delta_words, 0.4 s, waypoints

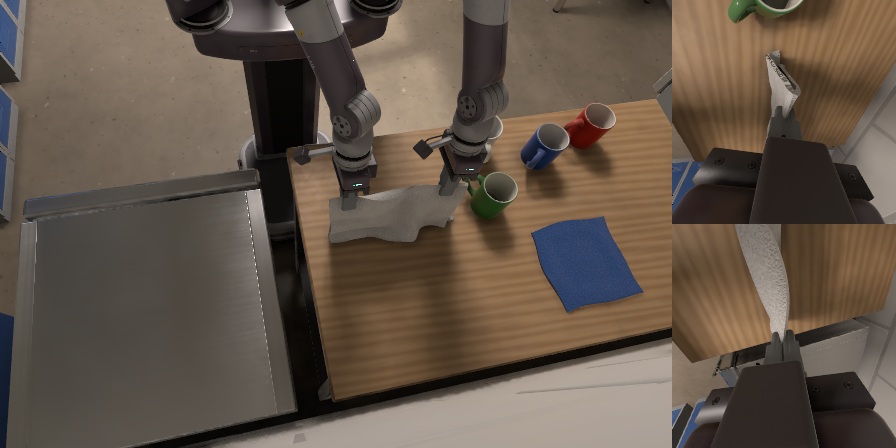R 83 802 388, 4 98 -22, 20 -22 -95, 6. L 286 803 426, 0 97 -23, 12 -23 -97, 3. Camera 987, 7 92 39, 100 -7 0

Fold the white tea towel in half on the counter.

R left 11 down 59 away 50 tipaway 0 close 3 L left 11 down 59 away 49 tipaway 0 open 2
